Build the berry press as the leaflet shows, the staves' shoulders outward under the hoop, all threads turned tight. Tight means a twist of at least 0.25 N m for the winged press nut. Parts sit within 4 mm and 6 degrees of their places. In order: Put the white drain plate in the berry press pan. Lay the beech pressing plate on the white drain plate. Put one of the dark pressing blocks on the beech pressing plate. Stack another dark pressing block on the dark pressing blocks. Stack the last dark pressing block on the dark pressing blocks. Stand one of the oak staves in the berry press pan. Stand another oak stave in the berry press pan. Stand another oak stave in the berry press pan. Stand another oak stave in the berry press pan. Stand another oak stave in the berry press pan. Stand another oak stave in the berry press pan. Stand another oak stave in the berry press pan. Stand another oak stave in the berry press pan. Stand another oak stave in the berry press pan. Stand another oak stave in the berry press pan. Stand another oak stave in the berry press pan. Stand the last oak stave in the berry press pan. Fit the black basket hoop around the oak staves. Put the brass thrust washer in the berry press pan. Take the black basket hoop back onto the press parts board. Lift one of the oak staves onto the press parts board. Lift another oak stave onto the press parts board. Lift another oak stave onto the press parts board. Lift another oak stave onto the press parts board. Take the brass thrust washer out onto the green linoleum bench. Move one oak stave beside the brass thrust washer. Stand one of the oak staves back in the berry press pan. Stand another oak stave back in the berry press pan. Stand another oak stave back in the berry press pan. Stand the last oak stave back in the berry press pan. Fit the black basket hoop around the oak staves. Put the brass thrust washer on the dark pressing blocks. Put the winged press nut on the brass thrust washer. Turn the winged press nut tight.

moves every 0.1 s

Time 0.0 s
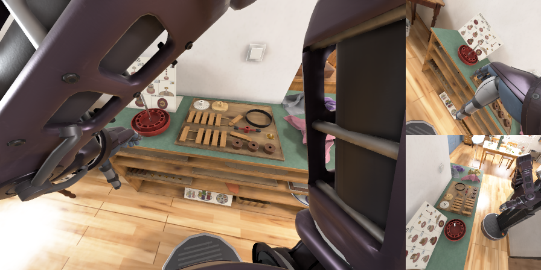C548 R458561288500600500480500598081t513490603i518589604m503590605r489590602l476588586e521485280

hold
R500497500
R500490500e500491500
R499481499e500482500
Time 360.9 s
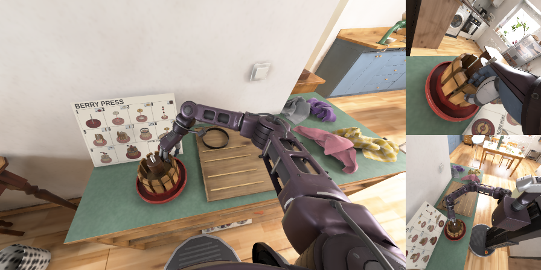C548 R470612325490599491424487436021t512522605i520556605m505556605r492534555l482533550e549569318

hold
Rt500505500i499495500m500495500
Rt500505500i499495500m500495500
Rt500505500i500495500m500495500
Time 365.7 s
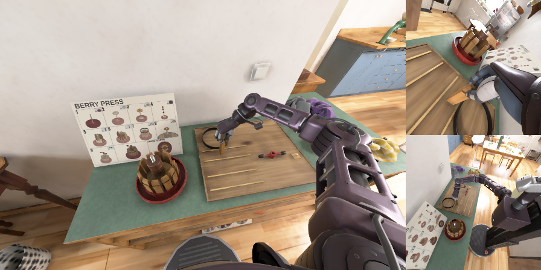C548 R523613348492600499404492473005t512530604i520548605m505548605r492534548l482534543e585564304

hold
hold
R499501499
R499503499
R499504499
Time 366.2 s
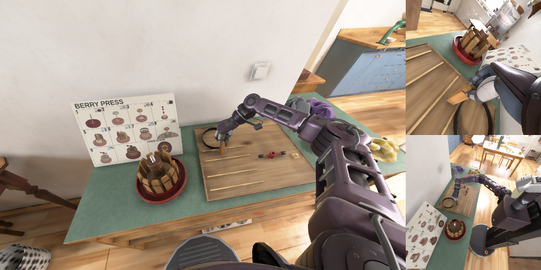C548 R523614348492600499404492473005t512530604i520548605m505548605r492534548l482534543e585564304

R499503499
R499502499
R499501499
hold
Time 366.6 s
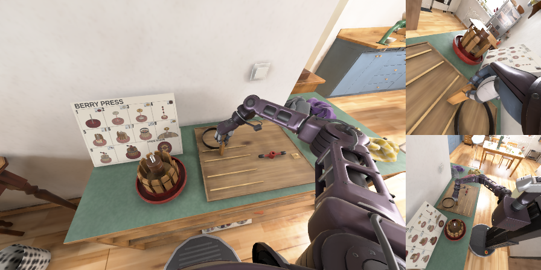C548 R523615349492600499404492473005t512530604i520548605m505548605r492534548l482534543e585565304

hold
hold
R499500499
hold
hold
R500500499
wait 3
Rt501511496i499494498m500495498r500501500l500501500
Rt500504499i500498499m500498499l500501500
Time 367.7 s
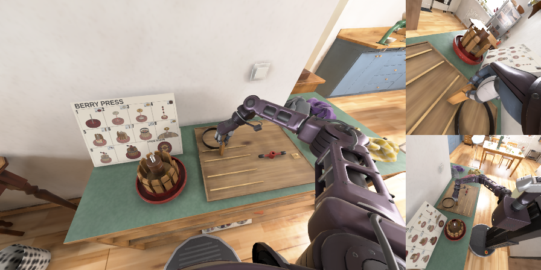C548 R523615349492600499404492473006t512530604i520548605m505548605r492535548l482535543e585565304

Rt500499500i500501500m500501500r500499500l500499500
Rt500497500i500504500m500503500r500499500l500499500
R499500499t500495500i500505500m500505500
Rt500491500i500508500m500509500r500500503l500500502
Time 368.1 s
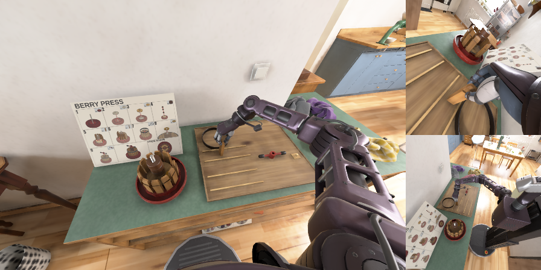C548 R523616349492600499404492473014t512526605i520552605m505552605r492534548l481534543e585565304

Rt501494500m500506500r500499503l500499503
Rr500500505l501499505
Rr500500504
Rl501500503
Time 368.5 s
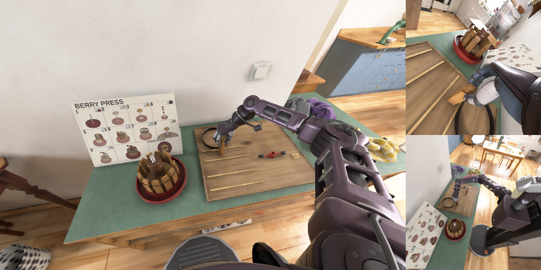C548 R523616349492600499404492473024t513521605i520558605m505557605r492533553l482533548e585565304

R499498499r500500502
R499495499l500500501
R498490498t500501500r500500501l500500501
R494484495t500506499i500498500m500498500
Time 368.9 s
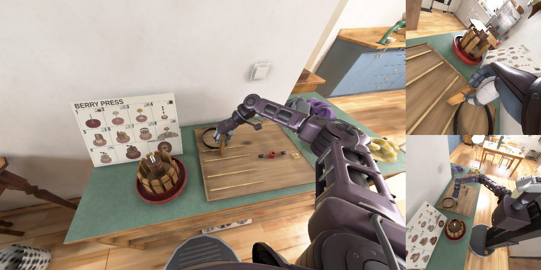C548 R523614348492600499404492473024t513521605i520558605m505557605r492533555l482533549e585564304

R487480491t500501500i500501500m501500500
R474481484499501501500t500505499i500498500m500498500e500491501
R461484477499502502500t500498500i500499500m500500501e496493504
R447490468499503502500e491496507
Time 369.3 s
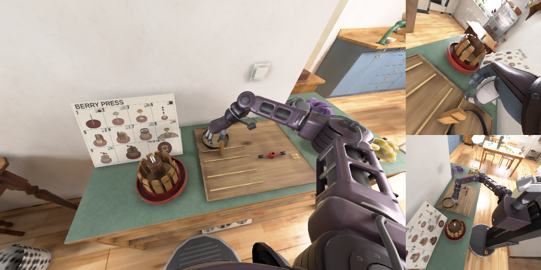C548 R511607342491600498404491475019t513524604i520556605m505556606r492533555l482533550e585562305

R439495463499503502500e486499510
R435498460499503502500m500500499e479499514
R435498460499503503500
R440498463499503503500
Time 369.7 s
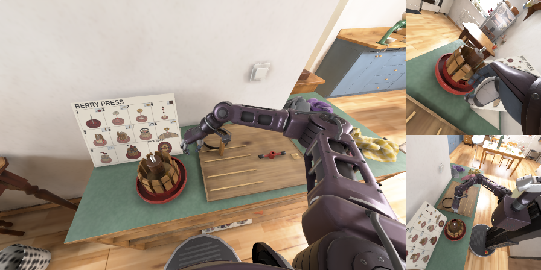C548 R487606327489599497403488479021t513522604i520556605m505556605r492533555l482533550e577561310

R447498467499503502500
R460498475500502502500
R473498482
R486499490500501501500
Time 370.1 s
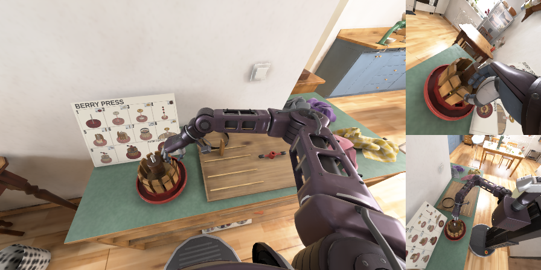C548 R474606319487599497403486481021t513522604i520556605m505556605r492533555l482533550e567561315

hold
hold
hold
R500504500
R500508500e500500500
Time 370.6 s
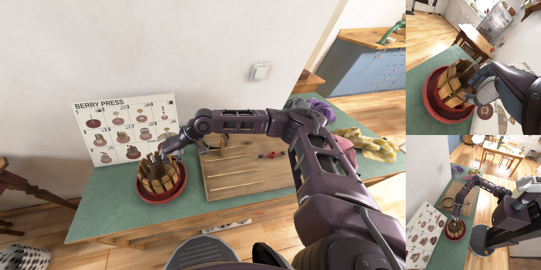C548 R473606318486599497403486482021t513522604i520556605m505556605r492533555l482533550e566561315

R500512500e502503499
R500514500501500500500
R500513499
R499510499
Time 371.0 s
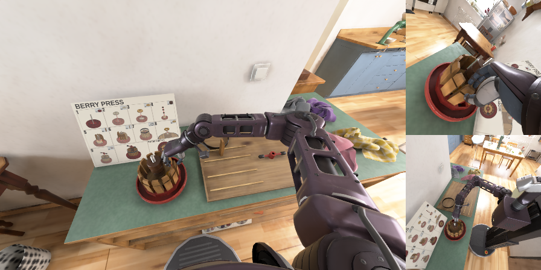C548 R473611318486599498403486482021t513522604i520556605m505556605r492533555l482533550e566563315

hold
hold
hold
Rt500504500i500496500m500496500
hold
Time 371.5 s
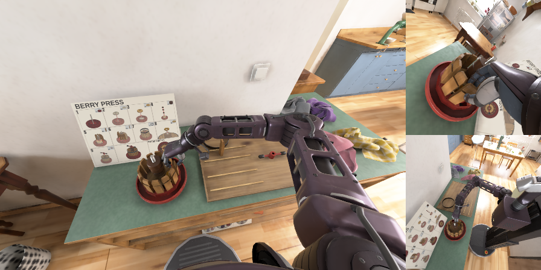C548 R473612318486599498403486482020t513523604i520555605m505555605r492533555l482533550e566564315

Ri500496500m500496500
Rt500503500i500496500m500496500
R500500499t500503500i500496500m500496500
Rt500503500i500495500m500496500
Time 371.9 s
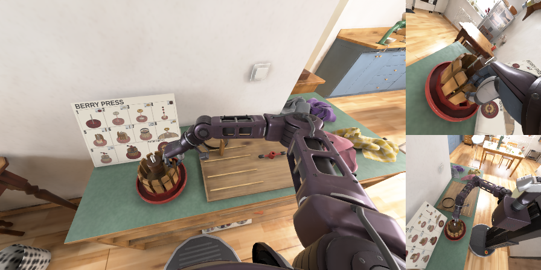C548 R473612318486599498403486482010t513527604i520550605m505550605r492533555l482533550e566564315

Rt500503500i500495500m500496500
Rt500499500i500498500m500499500
Rt500505498i499498499m500499499
Rt501512496i498496498m500497498r500500498l500500498
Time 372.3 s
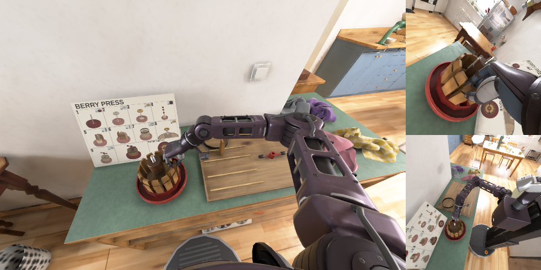C548 R473612318486599498403486482008t513527604i520547606m505548605r492533555l482533550e566564315

Rt501516495i498494497m500495497
Rt501514495m500494497r500500497
R499498499500500499500t501513496i499493497l501500498
R498496499501500497500r500500498
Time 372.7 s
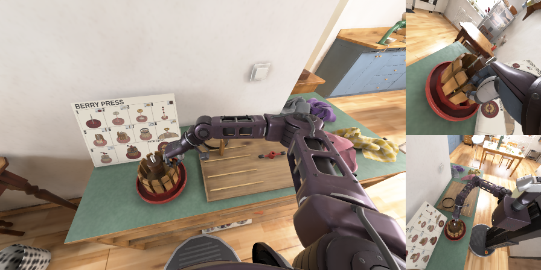C548 R473612318487599498403487482005t513530604i519548605m506548605r492533552l482533548e566564315

R498493499501500494500r500500498l501500498
R498491499501500493500r500500498l500500498
R499489499501500493500
R499488499502500493500r500500498l500500498
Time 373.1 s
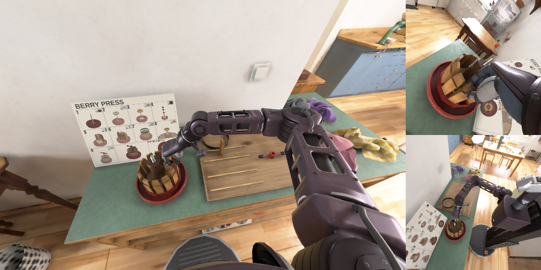C548 R473609318495600499402494482005t513529604i520547605m506548605r492533550l482533545e563560316

R498486498501500494500
R498486499
R499486499
R500487499t502513495i499494498r499501499l500501499
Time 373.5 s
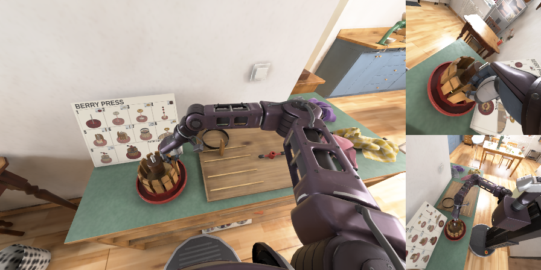C548 R473604318500600500402500482005t513529604i520547605m506548604r492533549l482533544e561556317

R499490499
hold
hold
Rr500501500l500501500
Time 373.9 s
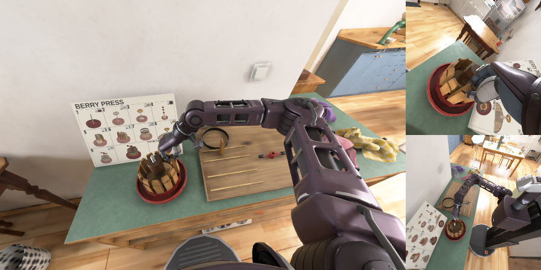C548 R473602318500600500402500482005t513530604i520548605m506548604r491534548l482534543e561555317

hold
R500500499
R504500499
R509500501
R518501508500499500500r500501499
